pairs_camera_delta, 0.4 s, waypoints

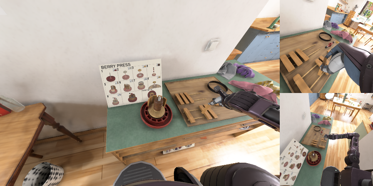R 402 51 520, -20 38 90, 86 -38 35, 12, tips 12 22 104, 12 56 105, 6 36 59, -9 35 52, -18 33 48. Base. Camera 1380, 0 -68 -73

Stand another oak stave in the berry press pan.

position x=-8 y=-1 z=+1 rotation rx=+0.0 ry=-1.7 rz=-1.8 grip=-4 thumb thumb_x=+1 thumb_y=+3 thumb_z=+0 index index_x=+1 index_y=-4 index_z=+0 middle middle_x=+0 middle_y=+0 middle_z=+1 ring ring_x=+0 ring_y=+0 ring_z=+0 little little_x=+0 little_y=+0 little_z=+0 | base forward=+0 left=+0 turn_left=+0.0
